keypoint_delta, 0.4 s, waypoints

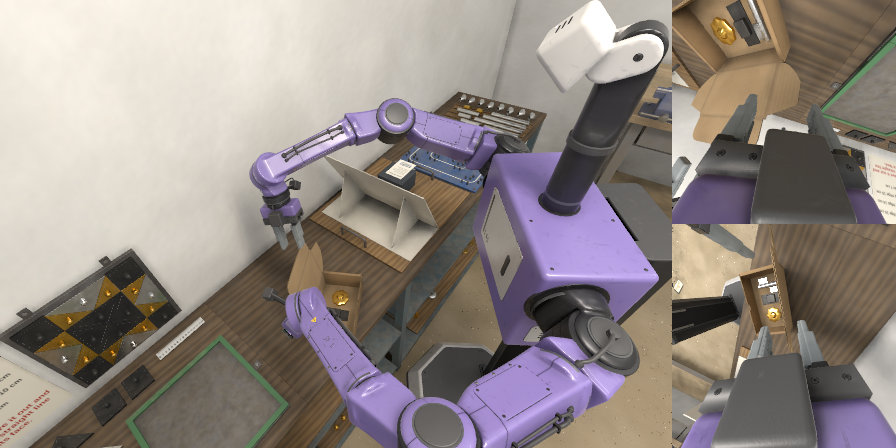R -180 691 605, 14 95 -29, -97 19 17, 39. L -162 785 428, -25 89 39, -63 16 -76, 73. Base. Camera 976, -6 72 69, 100 9 0

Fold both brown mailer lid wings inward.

R500500500 L497501504495499501508507491 B500500500
